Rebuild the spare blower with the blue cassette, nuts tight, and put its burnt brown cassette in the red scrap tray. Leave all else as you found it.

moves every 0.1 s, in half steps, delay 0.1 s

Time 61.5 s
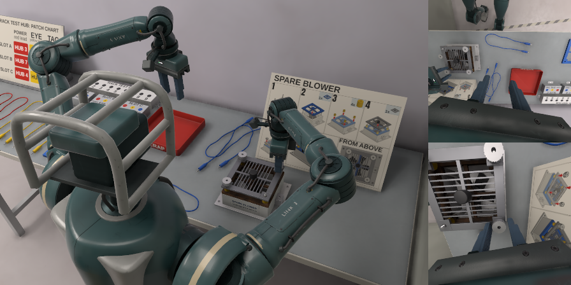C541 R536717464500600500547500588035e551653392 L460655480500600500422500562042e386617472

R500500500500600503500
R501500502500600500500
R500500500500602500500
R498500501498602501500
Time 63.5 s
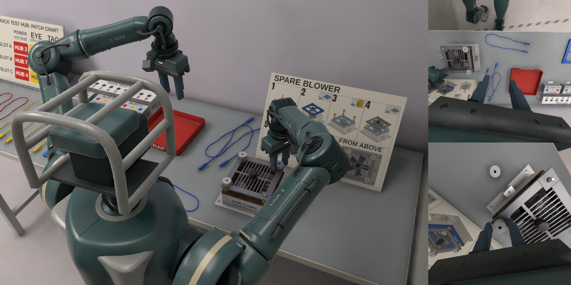C541 R535717464500600500411500454026e544639393 L460655480500600500422500562042e386617472

hold
hold
R500500500500500500500
R500500500500500500494
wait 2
R500500500500456500500
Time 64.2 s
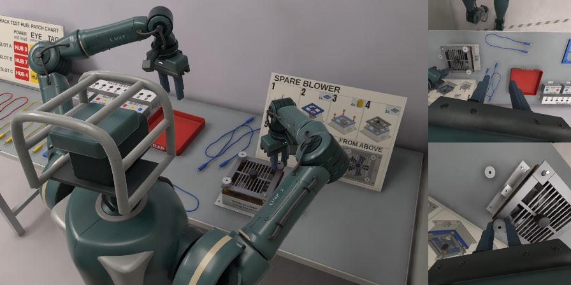C541 R535717464500600500410500457025e544639393 L460655480500600500422500562042e386617472

R500500500500414500500
R500500500502400499500
R500500500502400499500
R501500502502400499500
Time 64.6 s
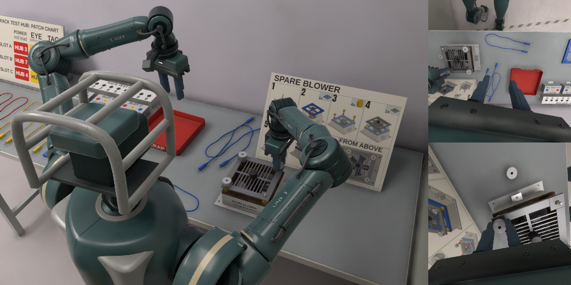C541 R535717464500600500459500409025e546643392 L460655480500600500422500562042e386617472

R501500502502398499500
R501500502502398499500e504508499
R501500502502398499500
R501500502502398499500
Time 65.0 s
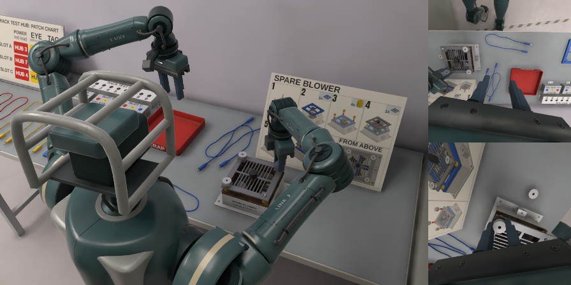C541 R535717464500600499535499407025e548646392 L460655480500600500422500562042e386617472

R501500502502400499500
R501500502503400500500
R501500502503398500500
R501500502503398500500
